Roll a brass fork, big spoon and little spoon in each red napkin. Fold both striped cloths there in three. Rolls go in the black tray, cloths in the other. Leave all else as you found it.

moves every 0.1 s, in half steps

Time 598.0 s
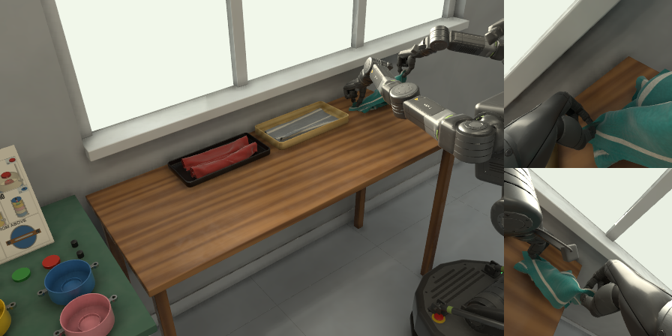C534 R644701714491599512445485582000t516539623i516554624m507546563r490543556l478542551e739673677 L597731711500600500556500417000t516462623i517447624m507455563r490457556l478458551e618681611

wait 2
Li501507498
Lt500493498
hold
Lt500492498i501507497
L500496494i501508497
R502494493 L500488492
R503488489 L499478487
R505482482 L495464480504498502500
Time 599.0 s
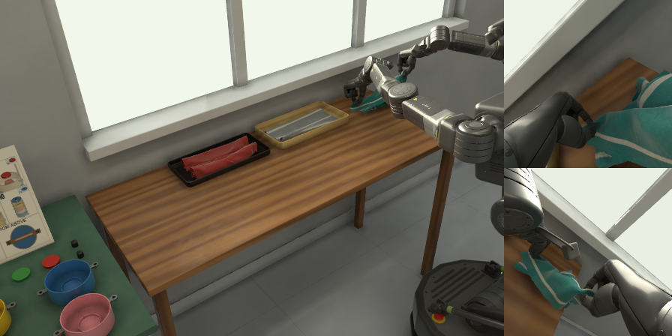C534 R644701713491599512445485582000t516539623i516554624m507546563r490543556l478542551e739673677 L597729711499600500556500417000t516462623i517446624m507455563r490457556l478458551e615681610

R505478476 L496456474506498503500t500492497e432486473
R507474469 L495450464506500503500e427478467
R507472466 L495448459504500502500
R510470467 L497446455506500500500
R509472465 L498450450506500503500
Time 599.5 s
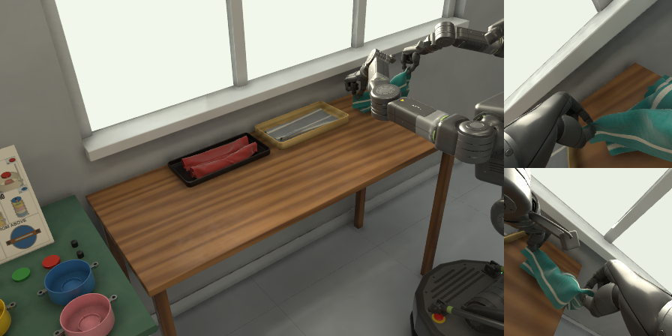C534 R646695706491599512445485582000t516539623i516554624m507546563r490543556l478542551e741671677 L595718703497600505557506418000t516462623i517446624m507455563r490457556l478458551e597677601

R507470466 L497454449506500503500
R506472465501500499500 L498456448
R505472466 L498456448504500502500
R506472465 L497454446
R505470463 L497454446503500503500
